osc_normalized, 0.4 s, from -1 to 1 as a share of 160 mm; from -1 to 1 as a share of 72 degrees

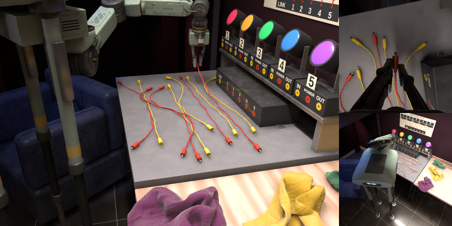R 776 -43 107, 12 14 -98, 76 -65 0, 12. Base. Camera -224 -979 516, 60 67 -44, 75 -66 0

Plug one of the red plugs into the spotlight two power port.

[-0.196, -0.152, 0.294, 0.010, -0.005, -0.537, 0.99, 0.000, 0.000, 0.000]
